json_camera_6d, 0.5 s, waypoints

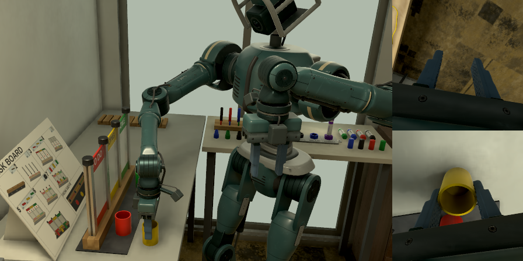R -136 292 1198, -3 92 38, -5 38 -92, 47. L 150 83 867, -3 93 37, 98 -4 18, 44. Base. Camera 763, 3 -93 -37
{"right": {"position": [-0.136, 0.292, 1.198], "rotation": [0.998, 0.046, -0.031, -0.047, 0.377, -0.925], "gripper": 0.047}, "left": {"position": [0.150, 0.083, 0.867], "rotation": [-0.185, -0.370, 0.910, 0.982, -0.039, 0.184], "gripper": 0.044}, "base": [0.000, 0.000, 0.000]}

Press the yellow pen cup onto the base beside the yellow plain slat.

{"right": {"position": [-0.145, 0.246, 1.227], "rotation": [0.998, 0.046, -0.032, -0.047, 0.377, -0.925], "gripper": 0.037}, "left": {"position": [0.151, 0.083, 0.867], "rotation": [-0.187, -0.370, 0.910, 0.982, -0.039, 0.186], "gripper": 0.044}, "base": [0.000, 0.000, 0.000]}
